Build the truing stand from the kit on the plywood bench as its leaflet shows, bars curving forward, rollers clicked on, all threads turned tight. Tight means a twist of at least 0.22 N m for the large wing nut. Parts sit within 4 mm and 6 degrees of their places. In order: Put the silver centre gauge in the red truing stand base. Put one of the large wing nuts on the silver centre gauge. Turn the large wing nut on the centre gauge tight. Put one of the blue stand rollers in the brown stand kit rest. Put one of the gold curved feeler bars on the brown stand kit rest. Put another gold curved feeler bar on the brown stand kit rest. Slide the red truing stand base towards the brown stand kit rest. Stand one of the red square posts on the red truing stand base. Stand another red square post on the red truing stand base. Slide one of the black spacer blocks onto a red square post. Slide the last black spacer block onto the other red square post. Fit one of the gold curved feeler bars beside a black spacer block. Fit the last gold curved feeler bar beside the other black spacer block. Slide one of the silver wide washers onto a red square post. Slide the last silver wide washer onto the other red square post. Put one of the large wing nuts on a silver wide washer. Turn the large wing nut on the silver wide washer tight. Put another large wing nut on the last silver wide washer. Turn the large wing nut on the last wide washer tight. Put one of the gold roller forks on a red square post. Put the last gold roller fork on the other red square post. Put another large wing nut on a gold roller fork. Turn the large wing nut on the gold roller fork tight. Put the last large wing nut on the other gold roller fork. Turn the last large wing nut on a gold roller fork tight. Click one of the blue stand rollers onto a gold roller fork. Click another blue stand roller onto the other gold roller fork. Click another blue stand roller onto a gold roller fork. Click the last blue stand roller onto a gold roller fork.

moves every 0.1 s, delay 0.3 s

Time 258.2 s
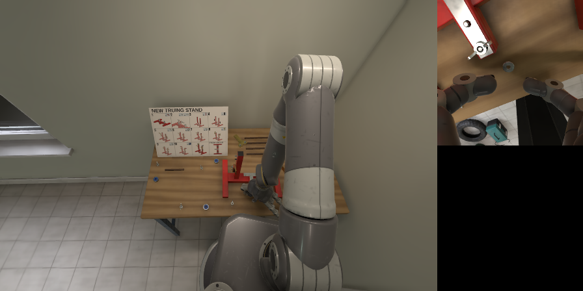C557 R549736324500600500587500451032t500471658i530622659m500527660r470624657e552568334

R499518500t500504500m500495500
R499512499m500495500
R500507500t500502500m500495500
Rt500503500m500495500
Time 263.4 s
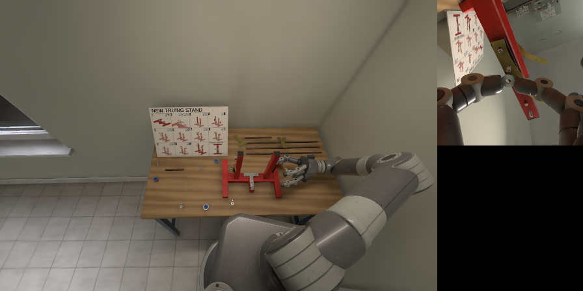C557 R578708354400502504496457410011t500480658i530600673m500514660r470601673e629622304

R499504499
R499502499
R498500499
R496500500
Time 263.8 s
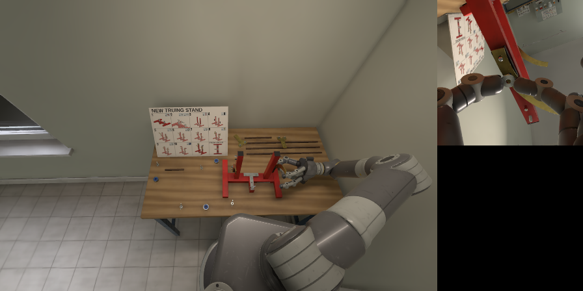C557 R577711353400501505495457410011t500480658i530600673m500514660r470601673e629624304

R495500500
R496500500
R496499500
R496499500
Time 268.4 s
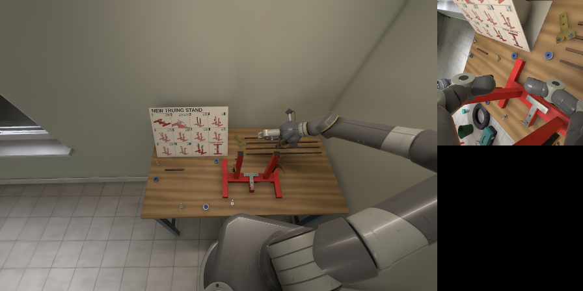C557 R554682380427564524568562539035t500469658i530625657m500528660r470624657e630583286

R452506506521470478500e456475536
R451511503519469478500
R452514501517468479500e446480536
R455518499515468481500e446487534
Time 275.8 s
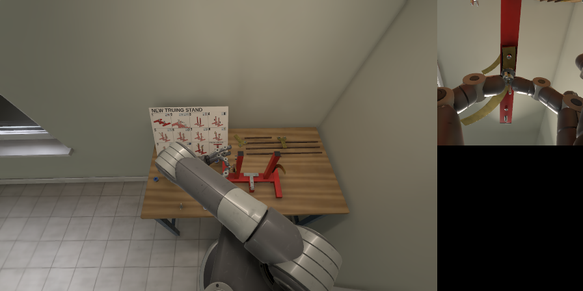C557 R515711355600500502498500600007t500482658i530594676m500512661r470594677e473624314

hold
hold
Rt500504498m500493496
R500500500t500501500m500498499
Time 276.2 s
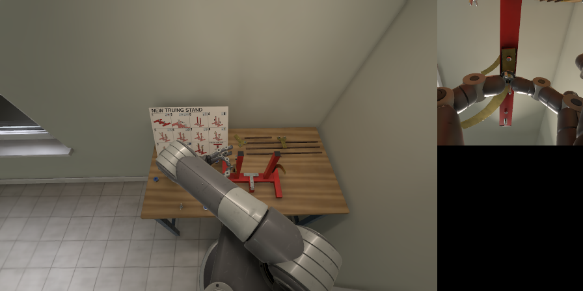C557 R517711355600500502498500600007t500482658i530594676m500512661r470594677e473623315

Rt500499500m500501500
R499500500t500498500m500502500
R498500500t500496500m500504500
R495500500t500495500i500502499m500506500r500502499
R489500499t500488500i500516492m500514500r500516491
R483500499t500483502i500518490m500520501r500517491
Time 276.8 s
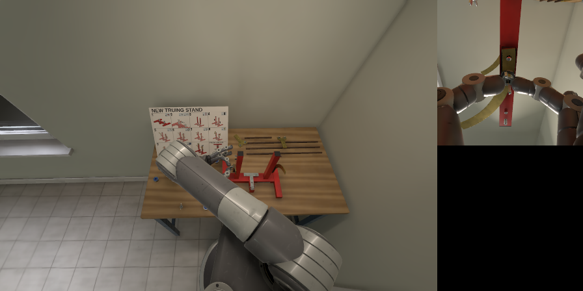C557 R517711355600500502498500600009t500480658i530594676m500513661r470594677e473623315

R481500500t500482510i500521487m500525514r500516490
R483500500t500479517i500516489m500518515r500516489
R489500500t500485514i500512492r500513490
R493500500t500492508i500506495m500506506
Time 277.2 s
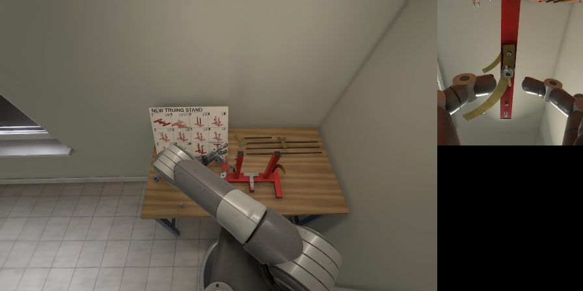C557 R511711355600500502498500600038t500468660i530609668m500529662r470609669e471625313

Ri500502498m500504503r500503497
Ri500502498r500504496
Ri500503497
hold
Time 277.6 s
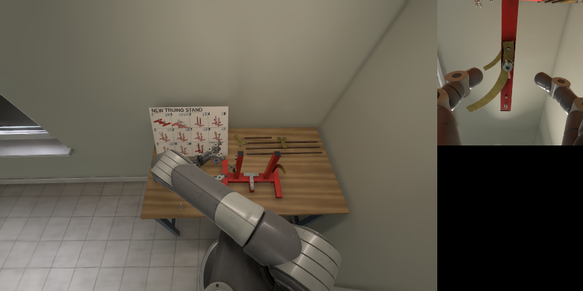C557 R506711355600500502498500600074t500449677i530622659m500546677r470621660e470628310

Ri500505496
Rr500505496
R501498503503501500500i500504496
R502495510508502500500i500501499r500503497
R504494515511502500500
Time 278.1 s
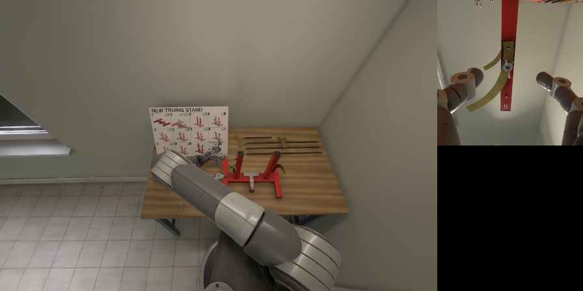C557 R506711355600500502498500600073t500451676i530621660m500548678r470621660e470628310

R506495515511502500500
R509496511508501500500
R513498504
R514504503
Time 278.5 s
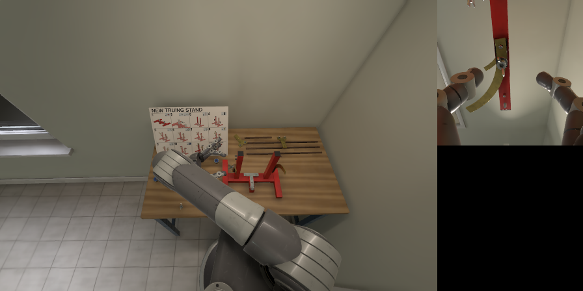C557 R507709359600500500500490599073t500451676i530625656m500548678r470625657e471629311

R508513506
R502517512
R500513518
R501504521
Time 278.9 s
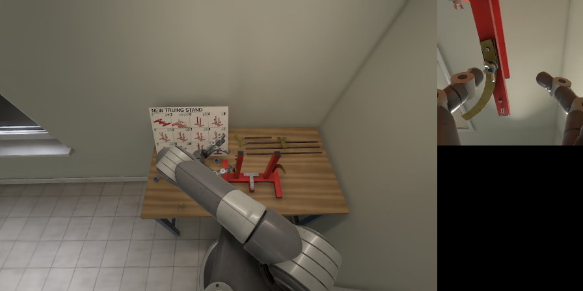C557 R512709362600500499501482598073t500451676i530625657m500548678r470625656e473629314

R501494520
R501486514
R500480506t500503500e500480505
R501478497e497471502
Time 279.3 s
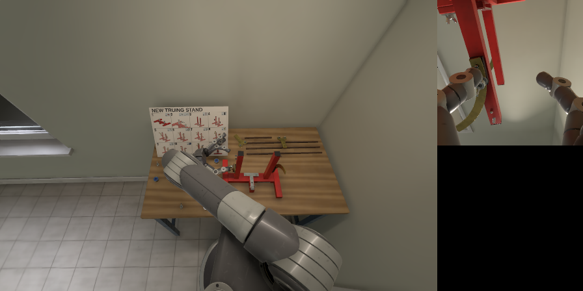C557 R513714369600500498502483599076t500448676i530625657m500548678r470625656e476638315

R501480488
R500486481t500501500
R499494478
R500504480t500498500
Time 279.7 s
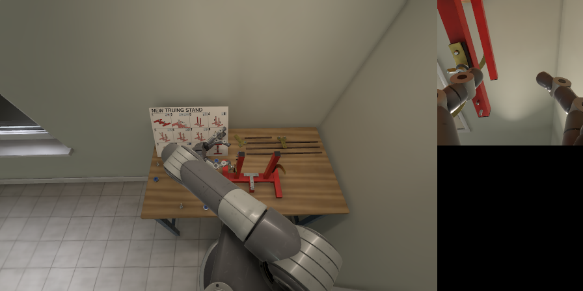C557 R513707372600500499501482598073t500451676i530625657m500548678r470625656e476631317

R501513485t500496500
R500519493t500495500
R501522501t500494500
R501521510
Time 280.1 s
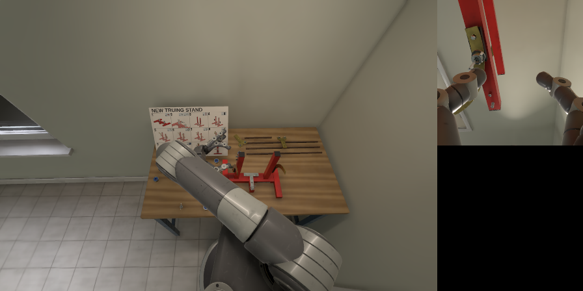C557 R513704364600500499501482598070t500454676i530625657m500548678r470625656e473623315

R501515518
R501506521t500500501
R501497521
R501489516t500503501
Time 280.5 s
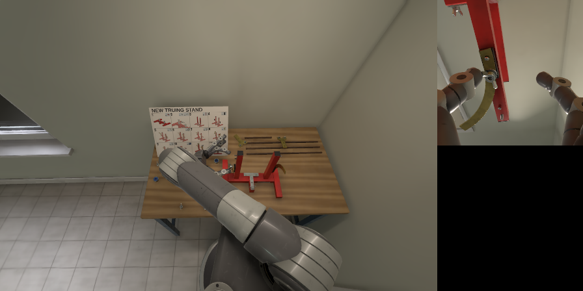C557 R513712364600499499501483599076t500448676i530625657m500548678r470625656e474633315

R501482509t500505500
R500478500t500506500
R500478490
R500484483t500503500e495472498
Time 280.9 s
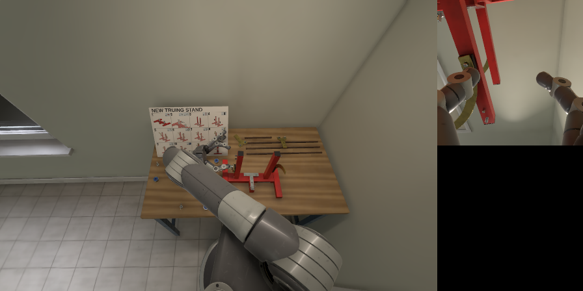C557 R513712372600500498502483598079t500445676i530625657m500548678r470625656e476638316

R500492479
R500502480
R500511483t500497500
R500517489
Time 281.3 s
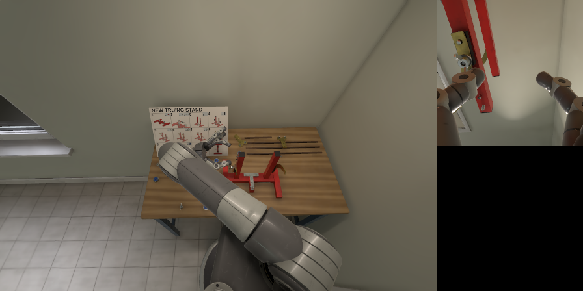C557 R513703369600500499501482598071t500453676i530625657m500548678r470625656e474626316

R501521498t500495499
R501522508t500495499
R501518516t500496500
R501511516t500498500
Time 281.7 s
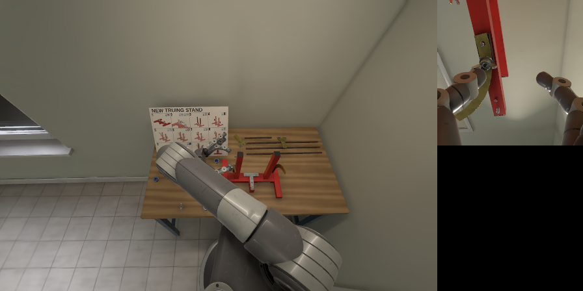C557 R513707362600500499501483599070t500454676i530625657m500548678r470625656e473626315

hold
Rt500502500
Rt500503500
Rt500504500
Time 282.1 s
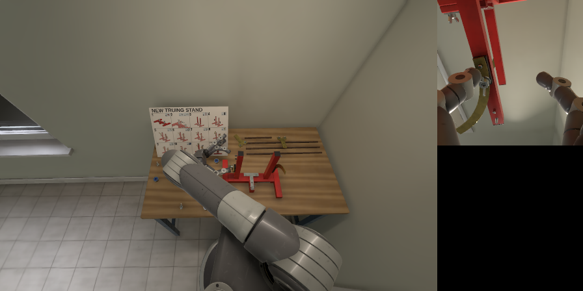C557 R513714367600499498502483599077t500447676i530625657m500548678r470625656e475637315

R501499505t500504500
R501496513t500505500
R501490516t500505500
R501483512t500506500
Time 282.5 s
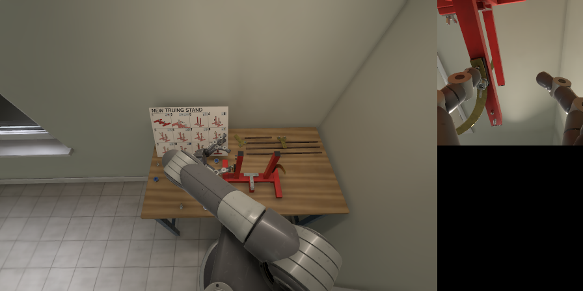C557 R513715367600500499501483598077t500447676i530625657m500548678r470625656e475637315

R500479503
R500479493
R500482486t500502500
R500489480e496476498
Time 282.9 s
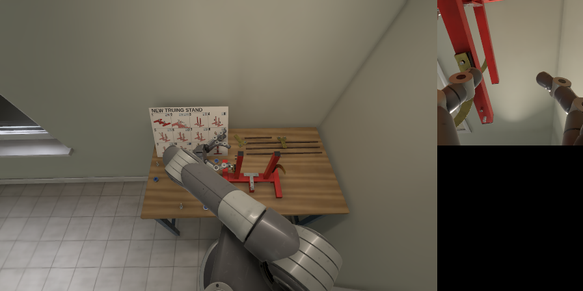C557 R514710372600500499501483598075t500449676i530625657m500548678r470625656e476636316

R501498479t500498500
R501507481t500496501
R500515487t500494501
R500520495t500493501
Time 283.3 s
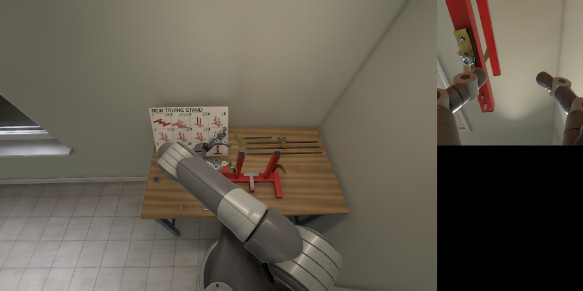C557 R513703368600500499501482598068t500456675i530625657m500548678r470625656e474625316

R501522504t500493500
R502520513t500494500
R502512519
R501503521
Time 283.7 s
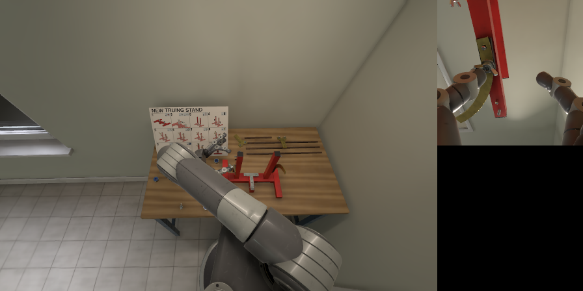C557 R513708362600500499501483599071t500453676i530625657m500548678r470625656e473627315

R500494519t500502500
R500486514t500504500
R501480507t500505500
R501478497t500506500
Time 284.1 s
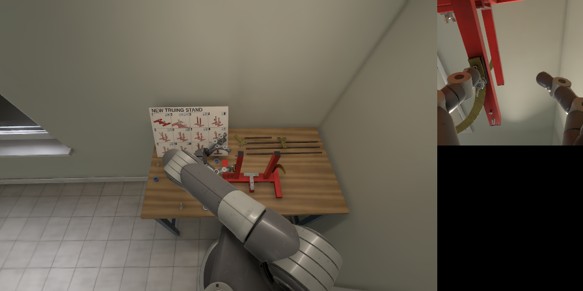C557 R514714369600499498502483599079t500445676i530625657m500548678r470625656e476638316

R500480488
R500486481t500503500
R500495479
R500505480t500498500
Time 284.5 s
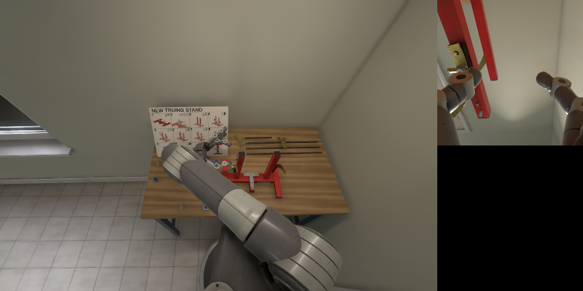C557 R514706372600500499501482598075t500449676i530625657m500548678r470625656e475631316

R500513485t500496500e500505499
R500519492t500495500e503515502
R501522501t500494500
R502521511t500494500
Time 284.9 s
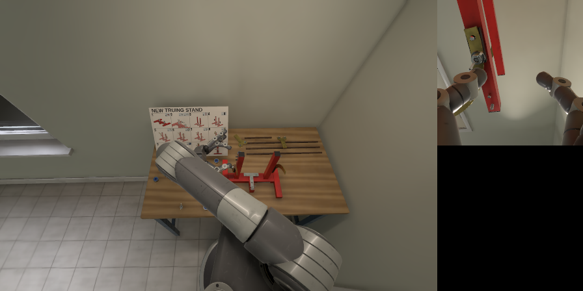C557 R514704364600500499501483598069t500455676i530625657m500548678r470625656e473623315

R500515513t500496500
R497506505
R493499498t500501500
R487496495t500502500
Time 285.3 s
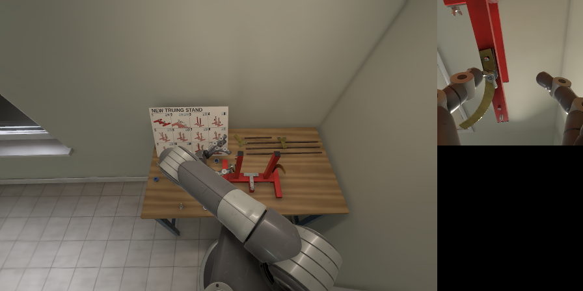C557 R514712364600499499501483599076t500449676i530625657m500548678r470625656e474632315

R486496490t500503500
R492495482
R497494478t500502500
R499495481
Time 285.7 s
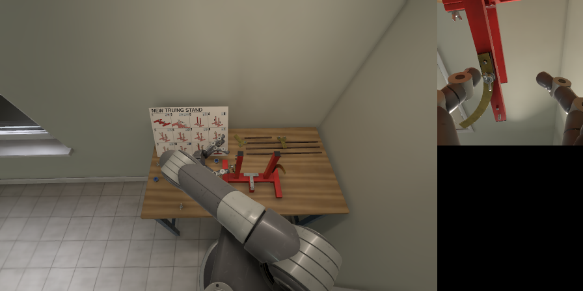C557 R510713364600500499501483598077t500447676i530625657m500548678r470625656e474635314

R499497487
hold
hold
R501500500
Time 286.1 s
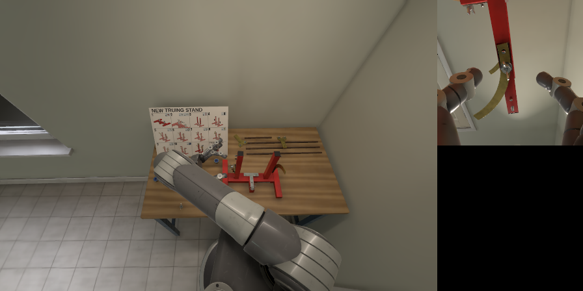C557 R508711356600500499501483598075t500449676i530625657m500548678r470625656e470629311

hold
hold
Rt500508500i500496503m500491500r500496504
Rt500516501i500487511m500493502r500487511
Rt500515502i500487510m500493502r500487511
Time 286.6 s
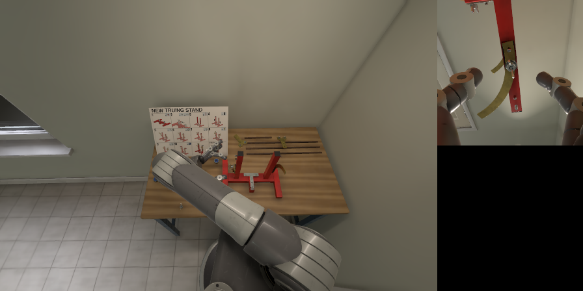C557 R508711355600500499501483598075t500449676i530625657m500548678r470625656e470629311

Rt500515501i500486510m500492501r500486510
Rt500515500i500488508m500490500r500490507
Rt500517499i500488507m500490500r500493505
Rt500514499i500490505m500490500r500493504
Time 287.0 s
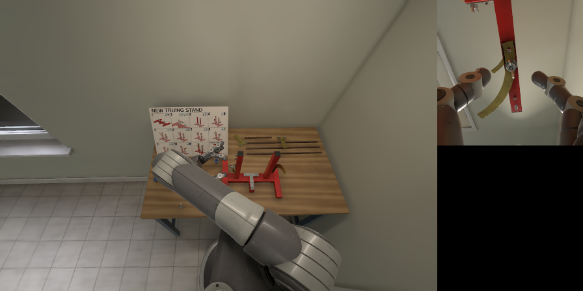C557 R508711355600500499501483598054t500463677i530613666m500540680r470614666e470629311

Rm500490500r500497502
Rt500505499i500494502m500490499r500504498
Rm500489499r500506496
Rm500491499
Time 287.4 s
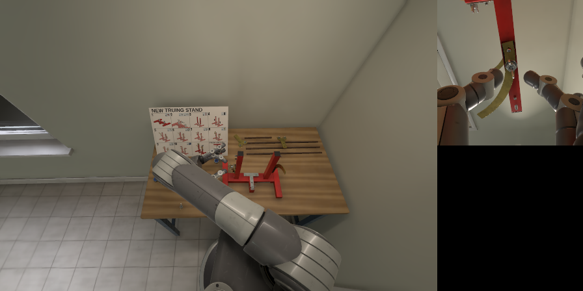C557 R508711355600500499501483598025t500480676i530599675m500528680r470602674e470629311

Rm500494499r500497502
R501500500497500500500r500494503
R501500500483501498500r500495502
R501501501469501496500r500498501
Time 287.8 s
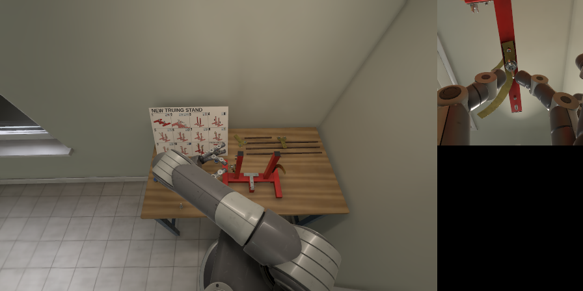C557 R508711355600500499501483598010t500483676i530594676m500516679r470606671e470629311

R501501501461501496500r500496502
R502500500456502498500r500494502
R502500500452503499500r500496501e503502503
R502500500451503500500r500497501
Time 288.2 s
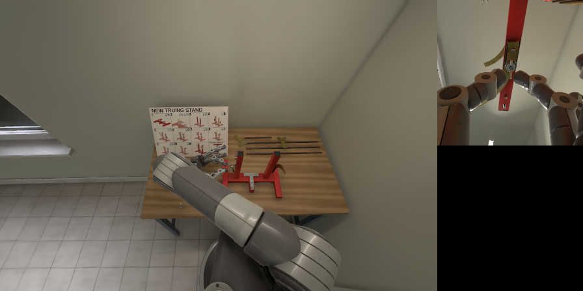C557 R508711355600496499502515599008t500483676i530594676m500515678r470601674e470631310

R502500500452503500500
R501500500452502500500
R501500500452503501500
R502500500452503501500
